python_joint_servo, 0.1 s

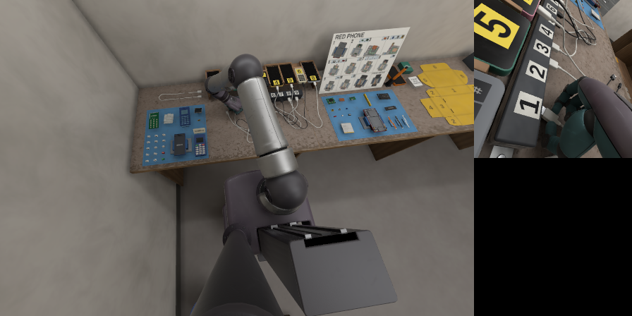R joints -12 73 13 62 135 -75 -34, 602 72 -1, 0 0 -100, -24 -97 0, 5, tips 17 32 107, 18 59 108, 6 45 63, -10 41 57, -22 41 51. Torso joints 733. Base. Camera -1 148 793, 36 -5 -93, -13 -99 0
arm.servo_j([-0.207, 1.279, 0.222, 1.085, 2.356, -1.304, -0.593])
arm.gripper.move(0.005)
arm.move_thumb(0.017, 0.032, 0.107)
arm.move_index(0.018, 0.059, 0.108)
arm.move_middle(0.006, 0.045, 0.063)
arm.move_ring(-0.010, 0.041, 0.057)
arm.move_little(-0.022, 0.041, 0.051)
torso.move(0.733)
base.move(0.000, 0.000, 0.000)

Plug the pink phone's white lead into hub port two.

arm.servo_j([-0.178, 1.172, 0.227, 1.205, 2.328, -1.265, -0.627])
arm.gripper.move(0.000)
arm.move_thumb(0.018, 0.043, 0.101)
arm.move_index(0.021, 0.046, 0.101)
arm.move_little(-0.021, 0.041, 0.051)
